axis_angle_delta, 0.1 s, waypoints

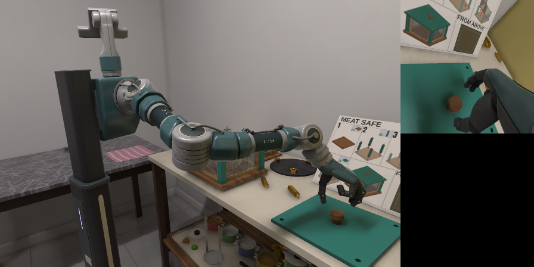R 286 -745 87, 0 0 -100, 50 -87 0, 62, tips 14 8 124, 23 86 125, 6 85 125, -10 40 66, -22 39 59. Base. Camera -478 -891 476, 73 64 -24, 65 -76 -5

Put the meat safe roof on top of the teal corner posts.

position: 0.2 0.0 -1.9; rotation: -0.56 -0.41 0.72 0.4; gripper: 6.2; thumb: 0.0 0.0 0.0; index: 0.0 0.0 0.0; middle: 0.0 0.0 0.0; ring: 0.0 0.0 0.0; little: 0.0 0.0 0.0
base: 0.0 0.0 0.0
